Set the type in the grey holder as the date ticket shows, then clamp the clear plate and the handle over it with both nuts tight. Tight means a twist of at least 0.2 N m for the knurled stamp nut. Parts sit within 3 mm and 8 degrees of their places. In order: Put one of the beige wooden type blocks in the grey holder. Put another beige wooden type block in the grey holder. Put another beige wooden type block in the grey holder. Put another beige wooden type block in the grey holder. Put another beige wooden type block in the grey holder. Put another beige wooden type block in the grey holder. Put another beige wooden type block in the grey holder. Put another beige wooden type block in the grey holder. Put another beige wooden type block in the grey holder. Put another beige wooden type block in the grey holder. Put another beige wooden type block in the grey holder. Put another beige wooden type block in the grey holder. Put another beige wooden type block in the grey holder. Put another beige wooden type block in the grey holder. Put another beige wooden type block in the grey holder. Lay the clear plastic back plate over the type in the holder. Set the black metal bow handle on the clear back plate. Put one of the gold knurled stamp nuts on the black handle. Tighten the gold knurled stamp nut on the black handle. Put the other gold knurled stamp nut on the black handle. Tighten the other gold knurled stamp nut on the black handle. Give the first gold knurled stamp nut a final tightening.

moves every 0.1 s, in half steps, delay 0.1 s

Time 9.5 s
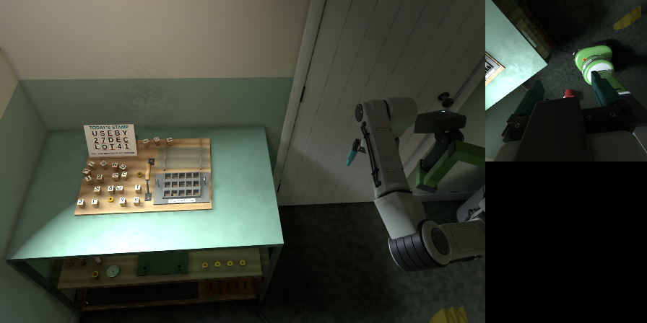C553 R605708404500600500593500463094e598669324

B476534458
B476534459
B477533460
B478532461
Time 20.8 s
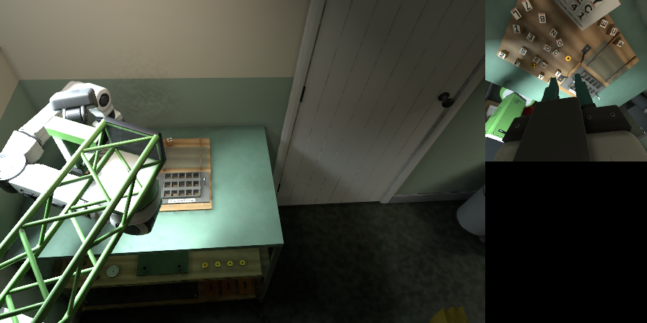C553 R397761464508600505555492583033e352709390

R524588540494450501500e522568549
R530588552496444502500e532572560
R535582562496442502500e537556566
R539570575495440504500e549538581
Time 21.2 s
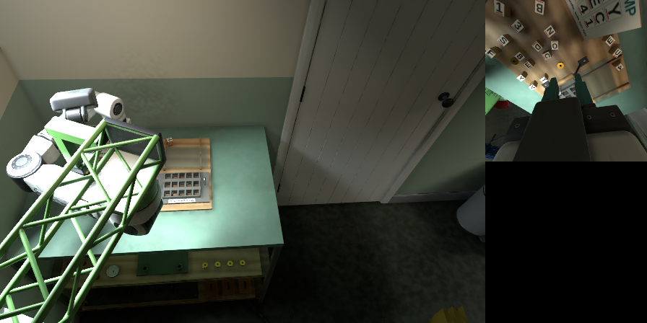C553 R402779474505600503521496598033e359722403

R539560585495440504500e557530587
R543544594498440503500e565518590
R543534597498440503500
R542528596499444504500
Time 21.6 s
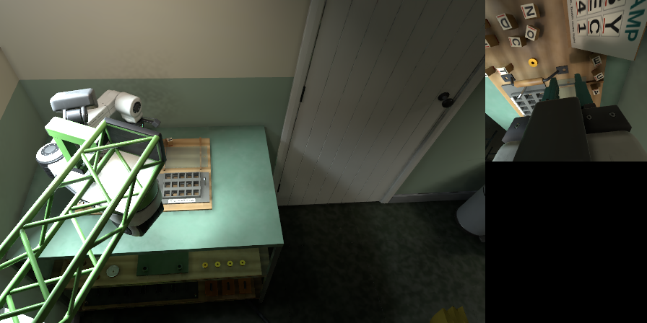C553 R410791490503600501482500598033e368726417

R539530589499452504500
R531534569501466503500
R521534548502482501500
R509530526503492499500
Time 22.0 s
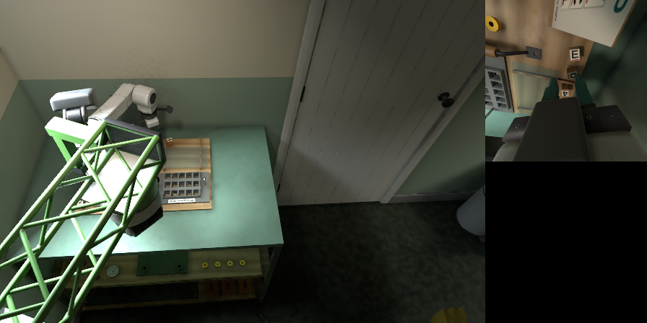C553 R418798508500600499450501586033e385729433

R503524509
R500514500502500501500
Re499494502
R500498500
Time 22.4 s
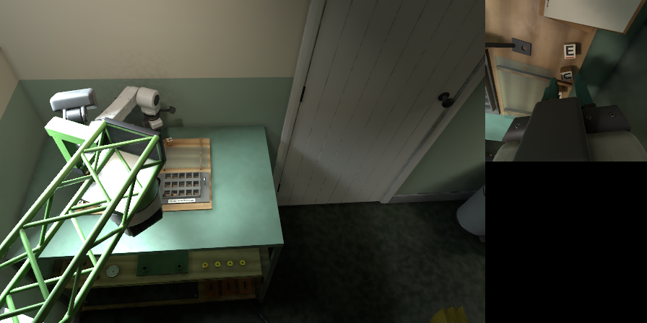C553 R419804511500600500447500585033e389732435

hold
hold
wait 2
R498506499
R496514499
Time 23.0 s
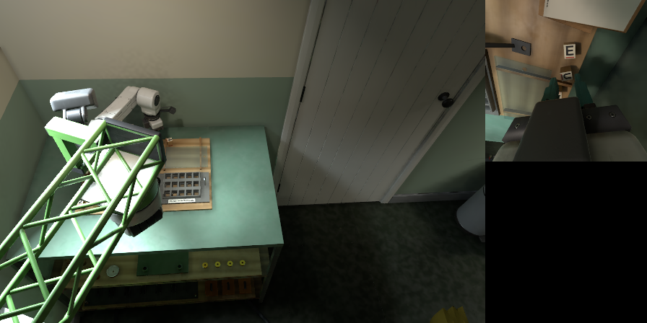C553 R419804511500600500447500585033e389731435

R494522498
R497526498
R498524499
R500518500
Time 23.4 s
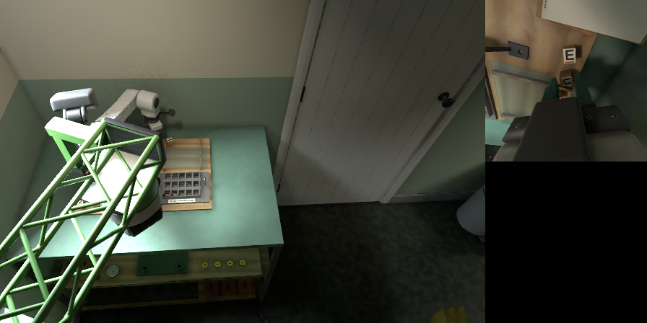C553 R418808511500600500447500585033e389734435

R500508500
hold
hold
R500500500500500500467
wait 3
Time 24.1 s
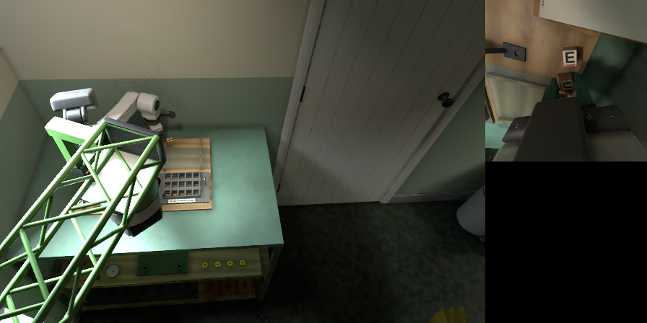C553 R418811511500600500447500585033e390735435

hold
hold
hold
hold
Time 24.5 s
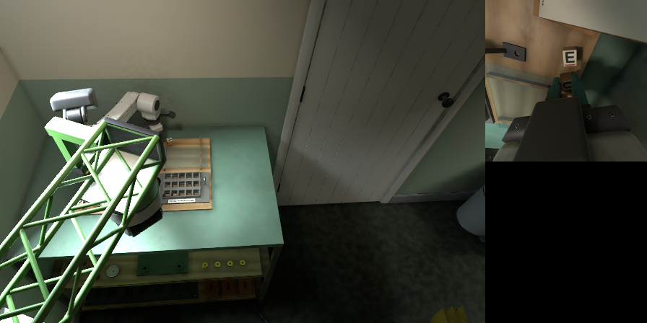C553 R418811511500600500447500585023e390735435

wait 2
R498484499
R499470497
R501454496500502500500
R505448489500504500500
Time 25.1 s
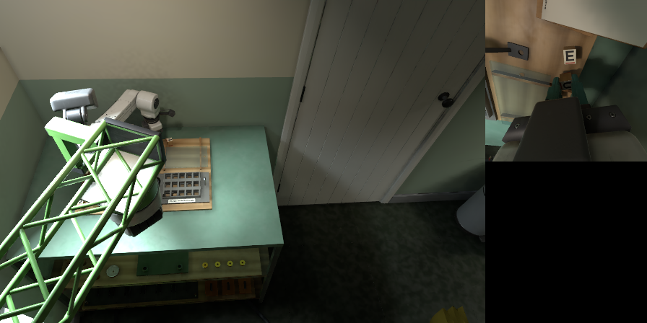C553 R418805510500600500447500585023e388733434

R514448466498510499500e468474483
R523458441498518499500e457480471
R533470416498526499500e450490459
R539482399500532500500e449498454
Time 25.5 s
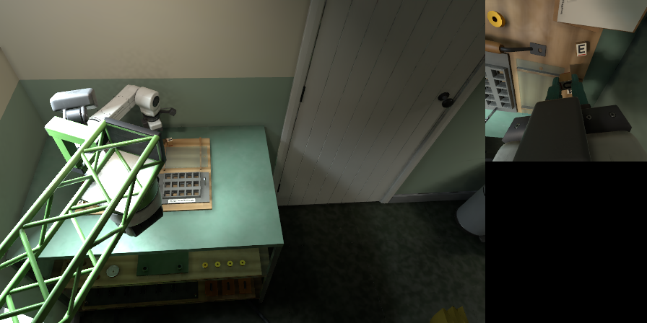C553 R423796499500600500458500591023e380729429

R542490388500534500500e454500454
R543496387498534499500e461504457
R541500390497534498500e470506463
R539504399497530501500e477508470
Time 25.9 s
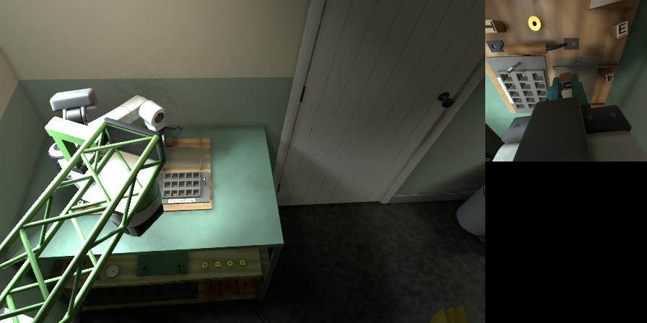C553 R431795476500600501482499598023e371729419

R530508419497522501500e486510478
R523514441498512499500e492514483
R514518466498506499500e497512491
R507520486e499512494
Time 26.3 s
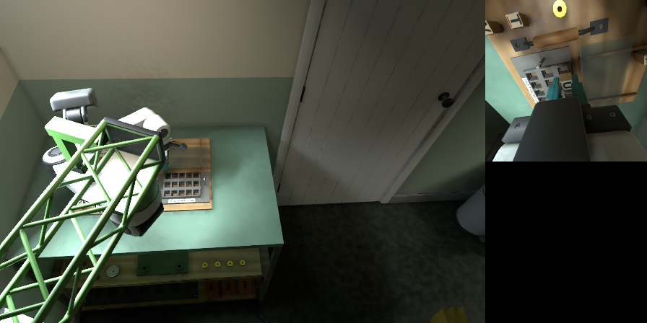C553 R436797462500600500493500600023e369731416

R502514497e501506498
hold
hold
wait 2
R502510501
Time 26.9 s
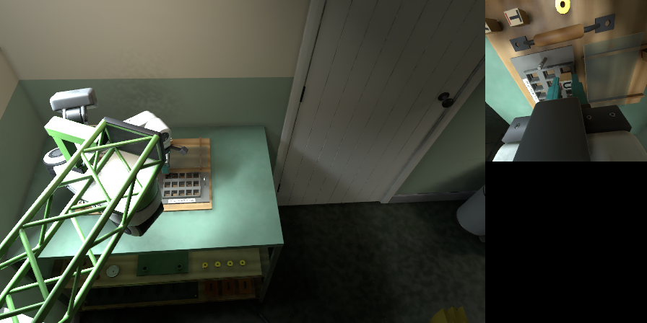C553 R437799462500600500493500600023e369732415

R502524501
R502534501
R502534501
R502530501
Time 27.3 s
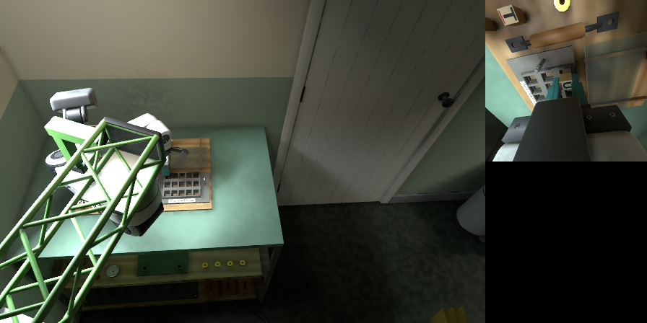C553 R437804462500600500493500600023e370736415

R502524501
R500520500
R500516500500498500510
R500510500
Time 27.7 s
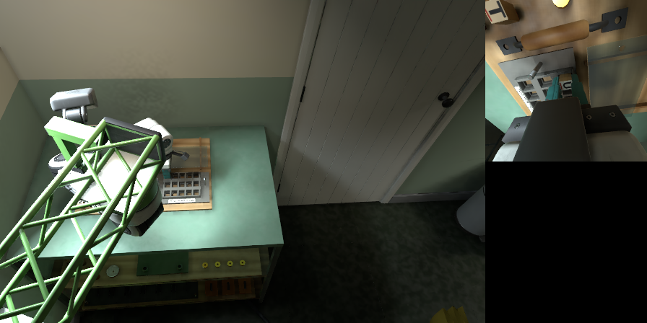C553 R437810462500600500493500600023e371739415

hold
hold
hold
hold
hold
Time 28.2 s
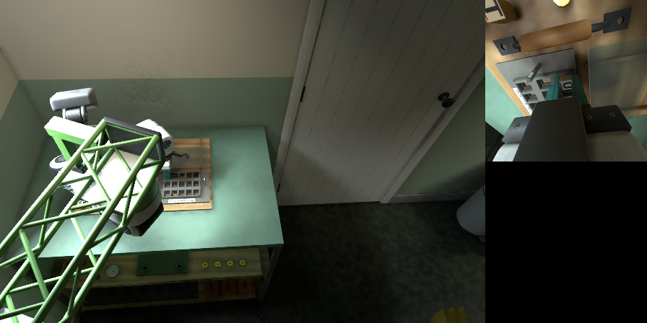C553 R437810462500600500492500600024e371739415

hold
hold
R500498500
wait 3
R500486500
